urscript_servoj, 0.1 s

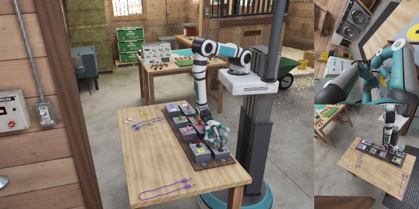R joints -32 64 123 108 67 10, 268 388 99, -26 86 -43, -17 -48 -86, 29, tips 0 28 100, 26 -8 108, 15 12 148, -10 17 148, -25 -9 108. Torso joints 882. Base. Camera 627 1520 891, 0 -91 -42, -100 3 -5
servoj([-0.5559, 1.1252, 2.1470, 1.8875, 1.1664, 0.1731])
rq_move(208)
set_thumb([0.000, 0.028, 0.100])
set_index([0.026, -0.008, 0.108])
set_middle([0.015, 0.012, 0.148])
set_ring([-0.010, 0.017, 0.148])
set_little([-0.025, -0.009, 0.108])
set_torso([0.882])
set_base([0.000, 0.000, 0.0000])

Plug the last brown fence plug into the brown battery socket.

servoj([-0.5560, 1.1291, 2.1467, 1.8898, 1.1688, 0.1697])
rq_move(233)
set_middle([0.008, 0.012, 0.146])
set_ring([-0.003, 0.015, 0.146])
